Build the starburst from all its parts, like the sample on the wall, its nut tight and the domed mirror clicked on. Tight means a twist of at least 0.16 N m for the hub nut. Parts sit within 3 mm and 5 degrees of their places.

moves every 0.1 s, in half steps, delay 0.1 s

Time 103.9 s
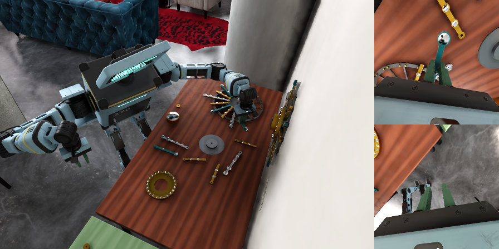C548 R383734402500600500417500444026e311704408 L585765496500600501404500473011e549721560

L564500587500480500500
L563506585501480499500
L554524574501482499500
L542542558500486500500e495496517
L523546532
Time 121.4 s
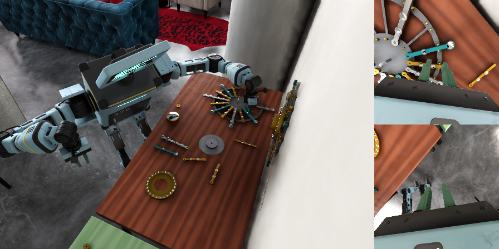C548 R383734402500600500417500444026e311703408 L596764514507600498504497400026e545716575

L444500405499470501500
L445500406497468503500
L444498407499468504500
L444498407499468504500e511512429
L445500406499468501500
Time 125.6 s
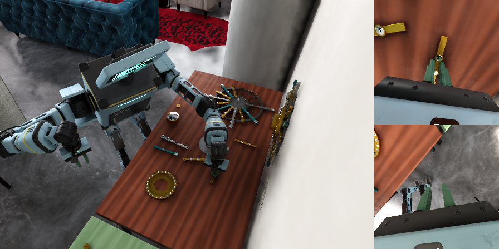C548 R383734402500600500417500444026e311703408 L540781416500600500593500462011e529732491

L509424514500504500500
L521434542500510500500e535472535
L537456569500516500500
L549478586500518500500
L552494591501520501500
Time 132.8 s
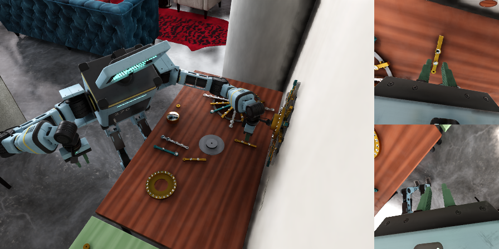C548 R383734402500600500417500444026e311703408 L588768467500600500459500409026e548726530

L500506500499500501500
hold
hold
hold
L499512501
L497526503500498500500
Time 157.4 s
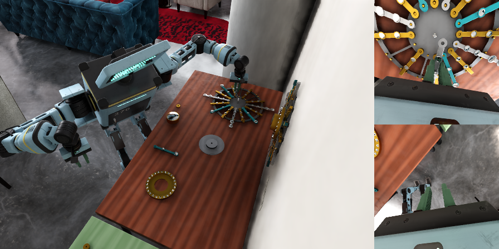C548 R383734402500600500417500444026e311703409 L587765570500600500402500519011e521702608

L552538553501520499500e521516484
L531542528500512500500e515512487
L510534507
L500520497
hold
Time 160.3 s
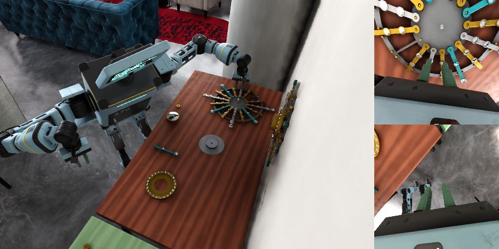C548 R383734402500600500417500444026e311703408 L588764570501600500402501520026e522702607

L432500418499474501500
L430500416499474501500
L430500416499476501500
L432500418499476501500
L432502421499474501500
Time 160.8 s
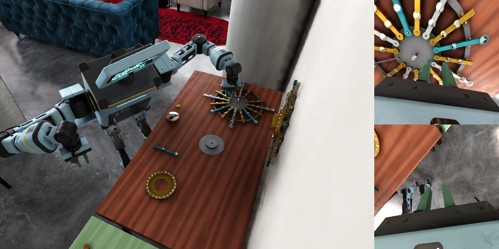C548 R383734402500600500417500444026e311703408 L570764547501600500400501496026e522702607

L433500419499474501500
L432500418499474501500
L432500418499476501500
L432500418500476500500
L432500418500474500500
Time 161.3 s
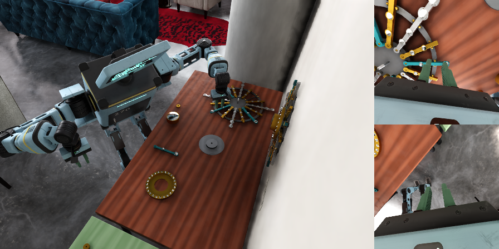C548 R383734402500600500417500444026e311703408 L551764525501600500404501473026e531705598

L430500419499474501500
L432498421499474501500
L433498419499474501500e546534406
L433500419499474501500e540528398
L429500424499474501500
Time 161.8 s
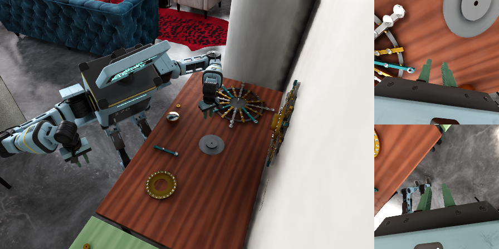C548 R383734402500600500417500444026e311703408 L532764502500600500413500450026e544715577

L423500427499476501500
L421498430497476500500
L419498434499474499500
L415500435499474501500
L414500437499474501500e490514382
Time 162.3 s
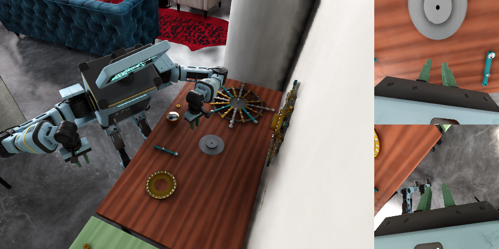C548 R383734402500600500417500444026e311703408 L511764482501600500427501431026e550722546

L414500437499474501500e481504382
L415500435499476501500e474486386
L417500437499476501500e464482388
L415500438499476501500
L420508442499476501500
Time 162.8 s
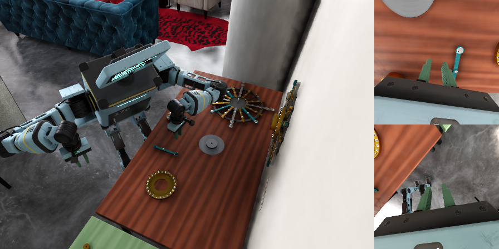C548 R383734402500600500417500444026e311703408 L488764464501600500446500416026e544722513

L433516449499480501500
L461524469499488501500
L485524489
L499516499
L500506500
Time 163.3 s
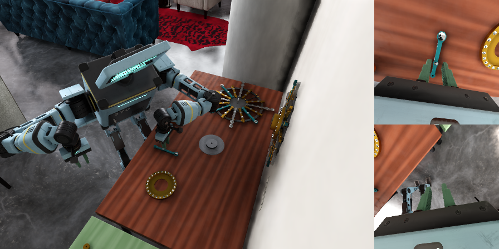C548 R383734402500600500417500444026e311704408 L474769453500600500459500409026e535725497

hold
hold
hold
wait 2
L500512500501498501500
L500526500
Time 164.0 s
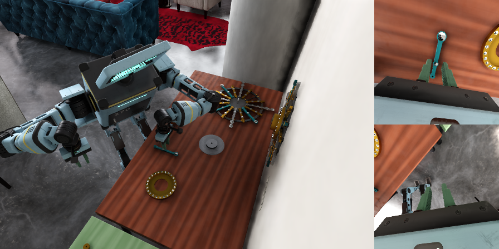C548 R383734402500600500417500444026e311704408 L474769453500600499458499409026e535726497

L500540500500496500500
L500548497
L499544499500498500500
L500530500
L500516500
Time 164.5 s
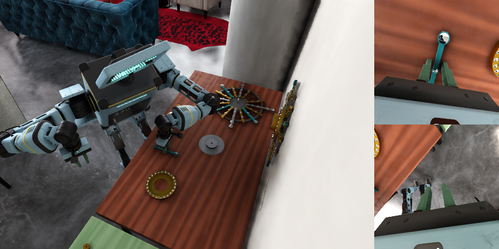C548 R383734402500600500417500444026e311704408 L474780453500600500461500408026e534732498

hold
hold
L500502500500500500474
hold
hold
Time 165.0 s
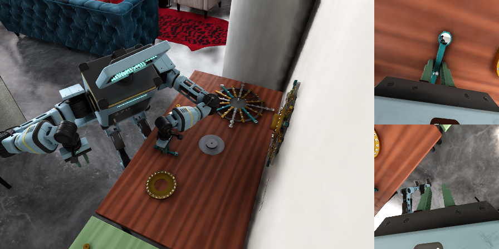C548 R383734402500600500417500444026e311704408 L474782453500600500461500408013e534733499

hold
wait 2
L500488497e501488499
L501470499e503478497
L504442504e506468497
L512426514500498500500e513460504
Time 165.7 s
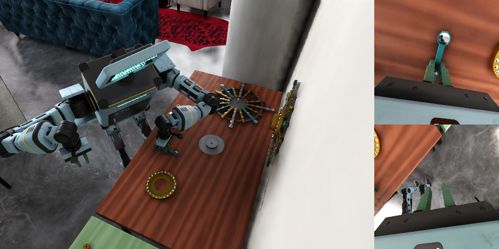C548 R383734402500600500417500444026e311703408 L474779453500600500461500408011e534731498

L537434531500494500500e530462533
L563456550500488500500e544474568
L580480560501486499500e549486591
L586494566501486499500e545492607
L585500567501486501500e539494617
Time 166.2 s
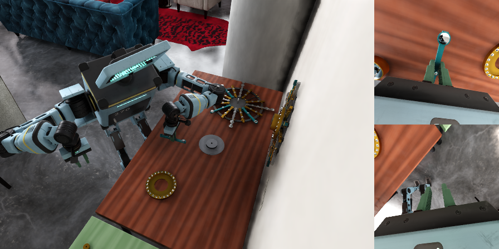C548 R383734402500600500417500444026e311703408 L486765463500600499468500405011e543723511

L583502566500484500500e529492619
L583502566501484499500e520490619
L583500566501486499500e511486621
L585500565501486499500e502482622
L583500563500486500500
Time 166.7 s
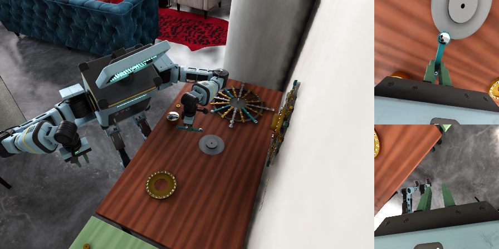C548 R383734402500600500417500444026e311703408 L509765481500600500482500402011e550720545

L582500565501486501500
L583500566503484500500
L585500565501484499500
L585500565500486500500
L583500566500486500500
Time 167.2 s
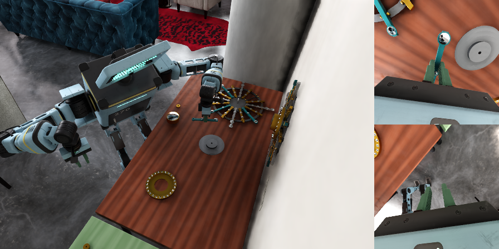C548 R383734402500600500417500444026e311703408 L532765500500600500496500400011e545715574

L582500565501486499500
L585500565501486499500
L585500565500484500500
L585500565500484500500
L585500565501486499500
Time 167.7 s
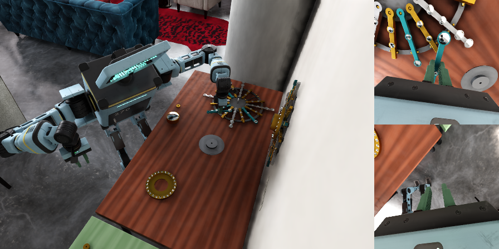C548 R383734402500600500417500444026e311703408 L555765518500600500510500400011e536709592

L583500566501486499500e484498523
L585500565499484499500
L585500565499484499500
L583500566501486499500
L585500565501486499500
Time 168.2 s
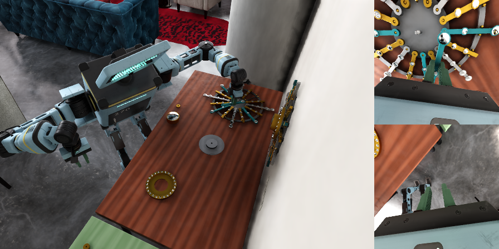C548 R383734402500600500417500444026e311703408 L578765536500600500524500403011e532708597

L583500563500486500500
L585500565500486500500
L586502563501486499500
L585502562501484499500
L583504560501486499500
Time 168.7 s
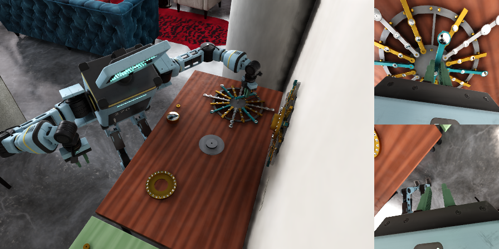C548 R383734402500600500417500444026e311703408 L602765555500600500537500407011e535709593

L571524552501488499500
L554542539501490499500
L531544520
L510534504
L501518499
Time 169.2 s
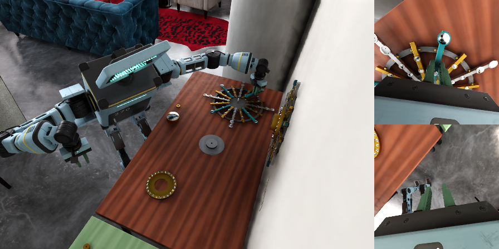C548 R384734402500600500417500444026e311703408 L618771568501600500546500411011e542714581

L500506497500500500500
L500502497
hold
hold
hold
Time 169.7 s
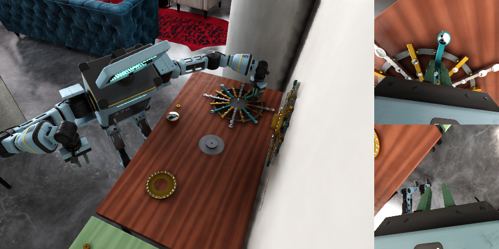C548 R383734402500600500417500444026e311703408 L618774568501600501546500411011e542714581

L497506497
L496514496500500503500
L496516496
L498514496
L500512500
L500514500
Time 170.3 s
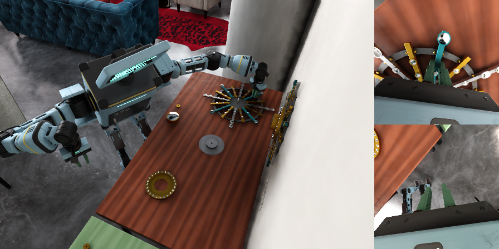C548 R383734402500600500417500444026e311703408 L617777567500600501546501411011e543715580

hold
L503506500501500499515
hold
hold
L499500501
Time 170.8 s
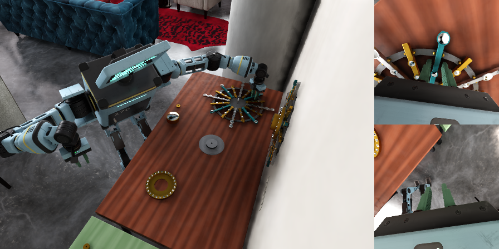C548 R383734402500600500417500444026e311703408 L618779567500600501546501411027e543716580

hold
L500500500
hold
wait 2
L499496501
L499494501497500500474
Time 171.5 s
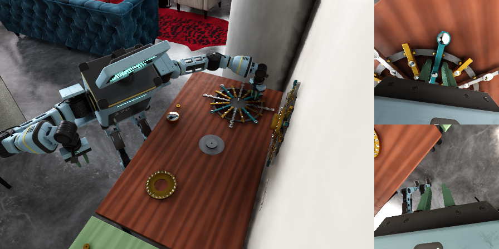C548 R383734402500600500417500444026e311703408 L617779567500600501546501411027e543715580

hold
hold
hold
hold
hold
L500490500
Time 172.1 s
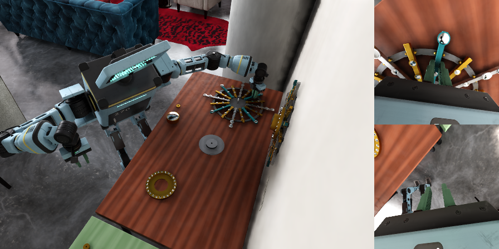C548 R383734402500600500417500444026e311703408 L617778567500600500546500411011e542715581

L500480500501500499500
L501480501504500496500
L500488500505500491500
L501496499504500490500
L500498500504500493500
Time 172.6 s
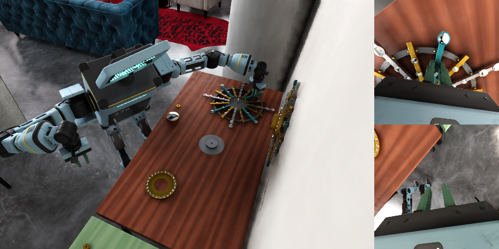C548 R383734402500600500417500444026e311703408 L617774567504600503546500411011e541714583

L500500500
hold
hold
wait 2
L501506501500500497500
L503512503
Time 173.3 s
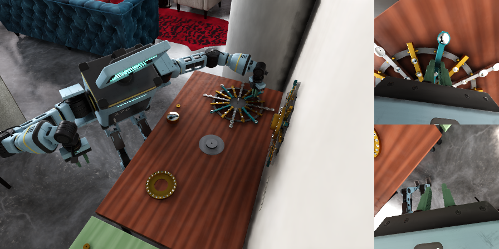C548 R383734402500600500417500444026e311703408 L617774567506600504546501411011e540713585

L502512504
L500510500
L500510500
L500512500
L500508500
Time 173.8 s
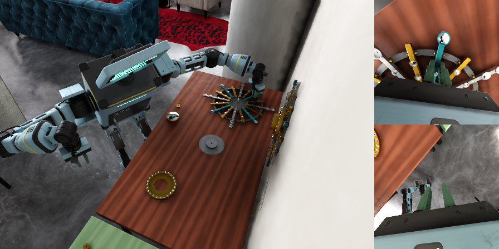C548 R383734402500600500417500444026e311703408 L618777568508600504546500411011e540713585

L500504500500500500515
hold
hold
hold
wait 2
L499486499
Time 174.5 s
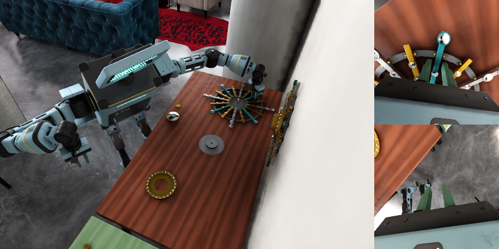C548 R383734402500600500417500444026e311703408 L618778568508600504546500411026e540713585

L497468497500500500540
L491440495501500499540
L484424485500500500540
L466436460500500500540
L446460434
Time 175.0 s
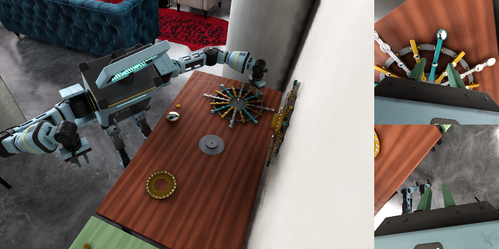C548 R383734402500600500417500444026e311703408 L616767566508600504546500411060e539711588

L436480422500502503500
Re499500499 L433494416e496504507
L431500415499500504500
L431500415
L431502415497500503500
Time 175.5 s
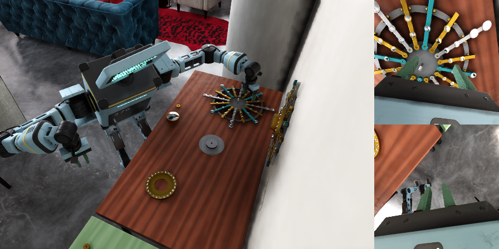C548 R383734402500600500417500444026e311703408 L599761545507600504545500411086e537710591

L433502414
L433500414
L433500414499500504500
L431500415
L433500416
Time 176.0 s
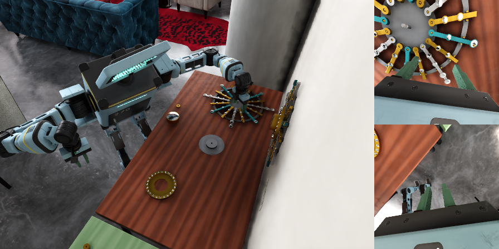C548 R383734402500600500417500444026e311703408 L581762521505600503546500411086e540712585

L433500416499502501500e525508452
L434500415497502503500
L433498414
L433502416499500504500
L434500415
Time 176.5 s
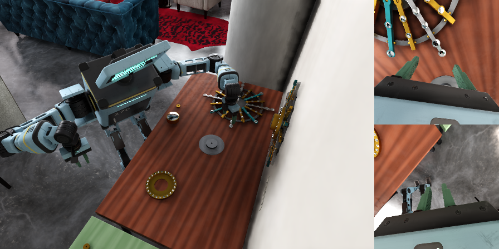C548 R383734402500600500417500444026e311703409 L563762498503600502545500411086e547715571

L433500416
L433498416499500501500e512510419
L433502416497500503500e508508418
L442516424
L454532441
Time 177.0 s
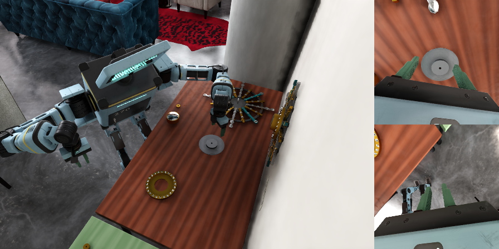C548 R383734402500600500417500444026e311703409 L544762474501600501545500411086e550719548

L475536466
L492532488
L499518499
L499506501499502501500
hold
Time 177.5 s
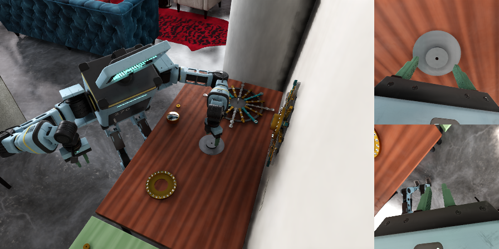C548 R383734402500600500417500444026e311703408 L538770466500600500545500411086e550723540

hold
hold
L501510499
L501522499
L499536499
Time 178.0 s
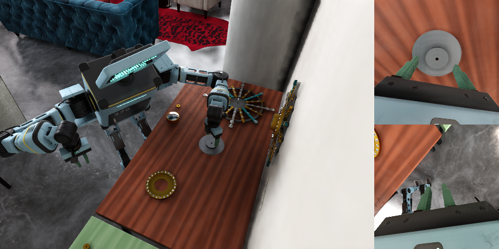C548 R383734402500600500417500444026e311703409 L538771466500600500545500410086e550723540

L499544499
L499540499
L501528499
L501514499
L500504500
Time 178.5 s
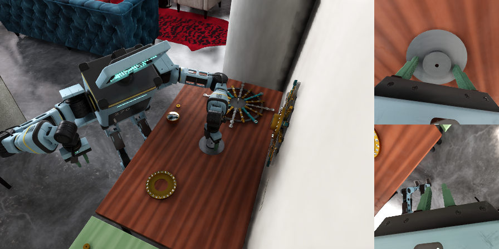C548 R383734402500600500417500444026e311703409 L538781465500600500545500410086e549727540

hold
L500500500500500500460
L500500500500500500460
L500500500500500500460
L500500500500500500460
L500500500500500500490
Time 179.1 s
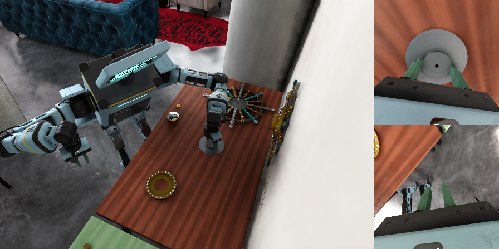C548 R383734402500600500417500444026e311703409 L538781465500600500544500410065e549728540

L500500500500500500490
L500500500500500500490
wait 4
L500488500
L500472500
L500444503e504472501
L505424510
L520428535
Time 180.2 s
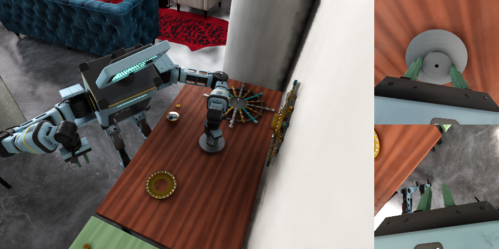C548 R384734402500600500417500444026e311703409 L538772466500600500544500410065e550725540

L535446559
L546470577
L549490586
L550498587
L550500587
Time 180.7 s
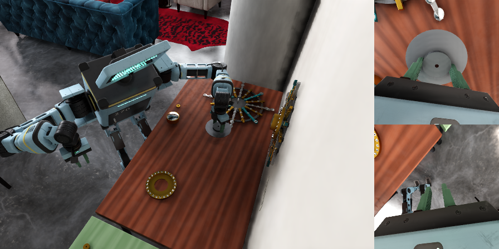C548 R383734402500600500417500444026e311703409 L549763484500600499544500410065e550719557

L552500589501500499500
L552500589
L552498589503498500500
L550498587
L550500587
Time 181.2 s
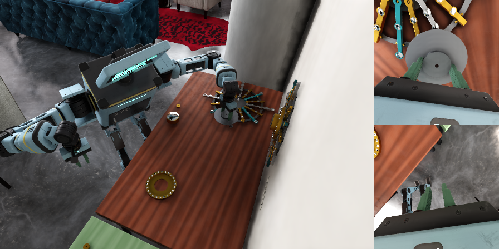C548 R383734402500600500417500444026e311703409 L563763509500600501545500411065e543713580

L550500587
L552500589
L553498587e471488544
L552498586
L550500584
